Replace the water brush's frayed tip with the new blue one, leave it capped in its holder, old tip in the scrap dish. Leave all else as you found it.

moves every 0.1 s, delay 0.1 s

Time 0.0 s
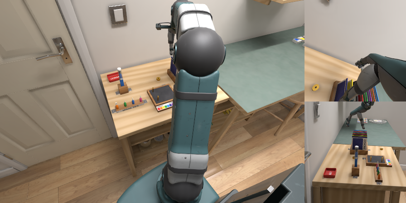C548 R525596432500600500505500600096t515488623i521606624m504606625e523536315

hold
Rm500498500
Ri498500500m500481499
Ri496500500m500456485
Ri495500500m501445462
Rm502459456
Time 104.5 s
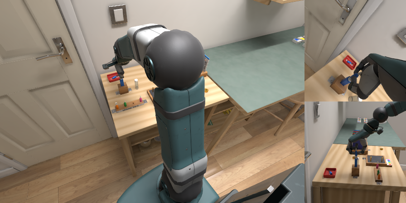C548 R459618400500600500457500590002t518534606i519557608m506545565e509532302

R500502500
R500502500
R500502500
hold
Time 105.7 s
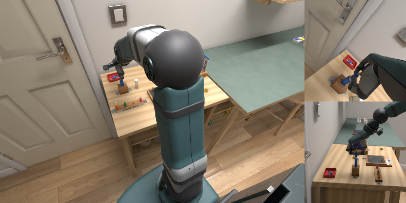C548 R459620400500600500457500590002t518534606i518557608m506545564e509532302

Rt500494500i500507500
Rt500494501i499507500m500498503
Rt500498500m500500506
Rt500501500i499501500m500500506
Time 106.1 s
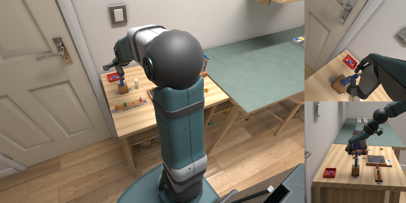C548 R459620400500600500457500590011t518528607i518564608m506544566e509532302

Rm500500506
R500500499
R500499497m500500502
Rm500500501
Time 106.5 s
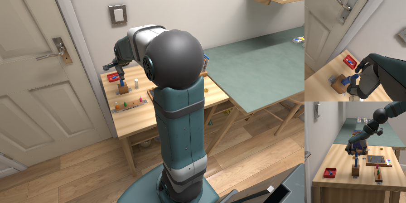C548 R459620400500600500457500590010t518529607i517565608m506543573e509532302

hold
hold
Rt500505500i501495500
hold
Ri501495500
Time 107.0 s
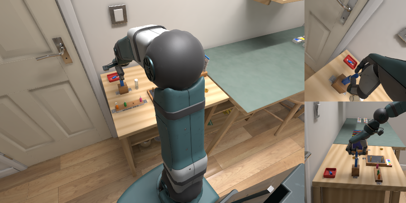C548 R459620399500600500457500590009t518530607i518564608m506543574e509532302

Ri500495500
Rt500501500i500495500
Rt500497500i500499500
Rt500500498i500499498m500500499
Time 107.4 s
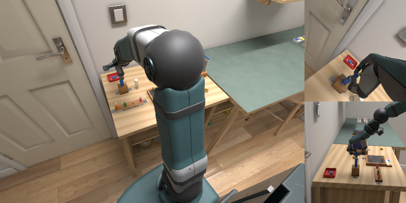C548 R459620399500600500457500590002t518533607i518558609m506543574e509532302

Rt501503497i501497497m500500497
Rt501505497i501495497
Rt500504499i501496498m500500497
Rt500504499i501494498m500500497
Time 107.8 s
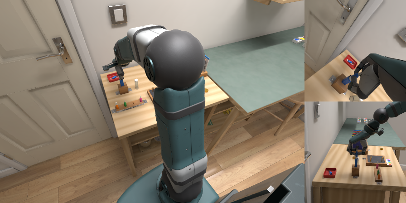C548 R459620399500600500457500590002t518534605i519558607m506543571e510532302

Rm500500497
Rt500505498m500500497
Rt500504498m500500497
Rt500503499i501496498m500500497
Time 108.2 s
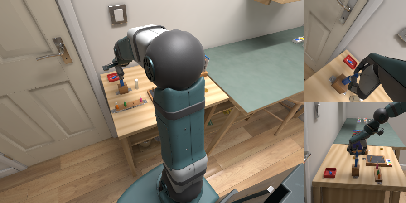C548 R459620399500600500457500590002t518534606i519557608m506544568e510532302

Rm500500497
hold
Rm500501498
hold
hold
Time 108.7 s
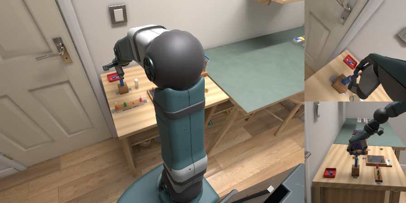C548 R459620399500600500457500590002t518534606i519557608m507544565e510532302

hold
Rt500504498i500495498
Rm500501499
hold
Ri501495497
hold
Rt501505498i501495498m500500501
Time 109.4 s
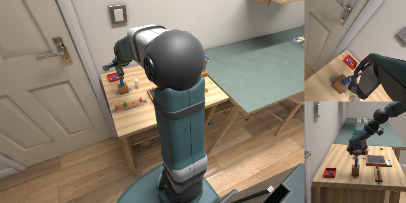C548 R459620399500600500457500590003t518534606i518557608m506546563e510532302

Rt500500499i500502500m500500502
Rt500498500i500505500m500500503
Rt498498500i503504500
Rt494499500i506501500m500500502
Rt491501500i509498500m500499502
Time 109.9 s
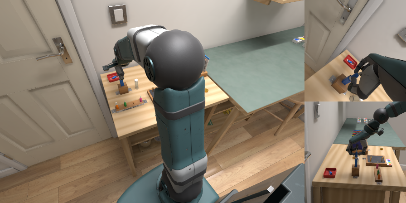C548 R459620399500600500457500590006t517532606i520561608m506545566e510532302

Rt491502500i507497500
Rt496503500i503495500m500500502
Rt502506499i498493498
Rt505508498i495491497
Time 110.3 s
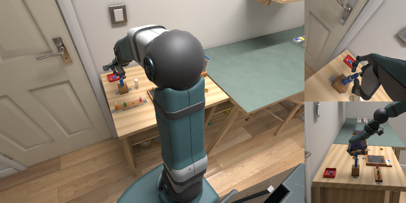C548 R459620399500600500457500590002t508534606i528557608m506545568e509532302

Rt506506498i495493497
Rm500500501
Rt506505498
Ri497495497
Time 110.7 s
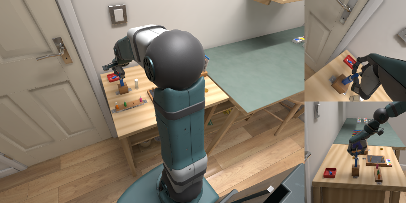C548 R459620399500600500457500590000t511536606i525555608m506545568e509532302

Rt506505497i496495496
Rt506505497
Rt506506496i497494496
Rt505507496
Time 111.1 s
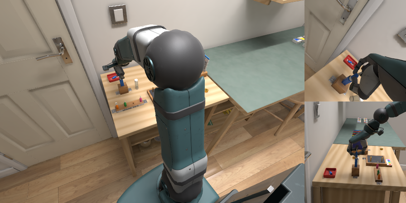C548 R459620399500600500457500590001t516535607i521557609m506545569e509532302

Rt504507497
Rt502499500i499500500
Ri498503500
Rt501497499i498505499
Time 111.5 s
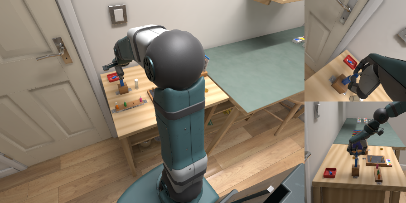C548 R459620399500600500457500590003t519534607i519558609m506545569e509532302

Rt499498499i500504499
Rt495499500i505501500
Rt491501500i509498500
Rt489502500i509496500
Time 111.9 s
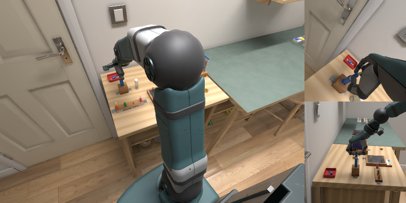C548 R459620399500600500457500590007t518532606i519562608m506545569e509532302

Rt493503500i505496500
Rt499505500i500494499
Rt504508499i496492498
Rt506508498i495491497
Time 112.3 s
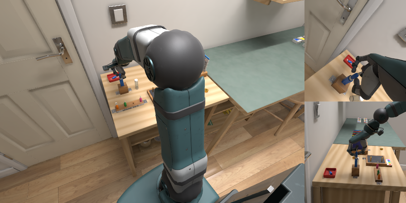C548 R459620399500600500457500590000t509536606i527556608m506545569e509532302

Rt506505498i496494497
Ri496495497
Rt506504497
R501501500t506505497
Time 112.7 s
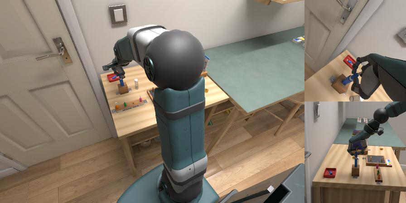C548 R459619399500600500457500590000t511537607i525555608m506545569e510532302

Rt506505497i496495497
Rt506506496i496495496
Rt506507496
Rt505507496i499493496
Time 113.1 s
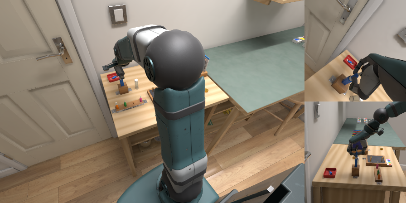C548 R459620399500600500457500590002t516534607i520557609m506545569e510532302

hold
Rt501499500i499501500
Rt501498500i499504500
Rt500497500
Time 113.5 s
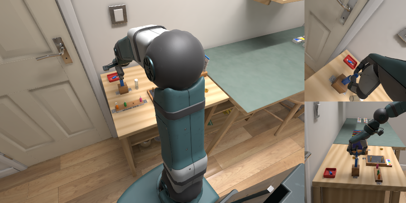C548 R459620399500600500457500590003t519534607i518558609m506545569e510532302

Rt497498500i503503500
Rt492500500i507500500
Rt489502500i509498500
Rt491503500i507496500
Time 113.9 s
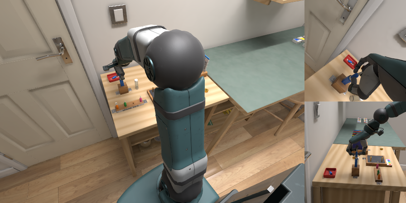C548 R459620399500600500457500590006t514532607i523561609m506545569e510532302

Rt497504499i503495499
Rt503506499i498493498
Rt506508498i495491497
Rt506506498
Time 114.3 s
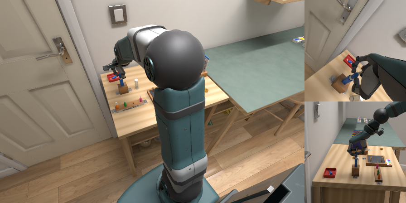C548 R459620399500600500457500590000t510537606i527555608m506545569e509532302

Ri496495497
Rt505504498
Rt505504497i496495496
Rt506505497
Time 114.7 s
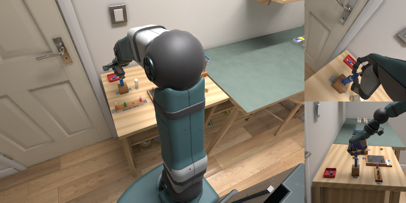C548 R459620399500600500457500590000t512536607i524555609m506545569e510532302

Rt506506497i496494496
Rt506506497i497494496
hold
Rt504507496
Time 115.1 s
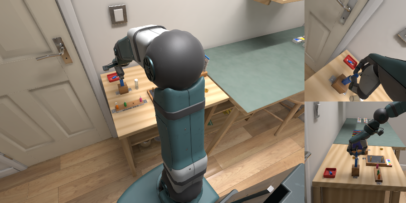C548 R459620399500600500457500590002t518535607i519557609m506545569e510532302

Rt501499500i499500500
Rt501498499i499503499
Rt500497500i499505500
Rt498498500i501504500
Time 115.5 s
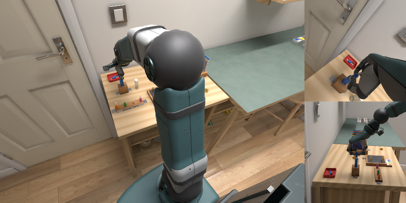C548 R459620399500600500457500590004t519533606i518559608m506545569e509532302

Rt494499500i505501500
Rt491501500i509498500
Rt490502500i509496500
Rt494503500i505495499
